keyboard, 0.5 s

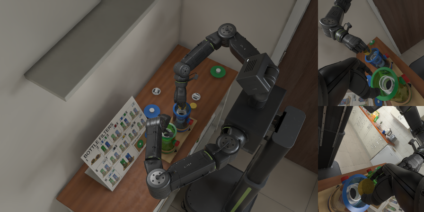R 129 1462 920, 0 100 0, -4 0 -100, 24, tips 13 14 104, 13 63 105, 5 38 53, -9 35 47, -18 35 43. L 40 1448 776, 0 100 0, -41 0 -91, 23, tips 12 -14 105, 13 -64 105, 5 -36 62, -8 -34 55, -18 -33 50. Base. Camera 1704, 0 85 53, 100 0 0

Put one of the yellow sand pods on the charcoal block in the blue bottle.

R> d1 f41 s1 x15
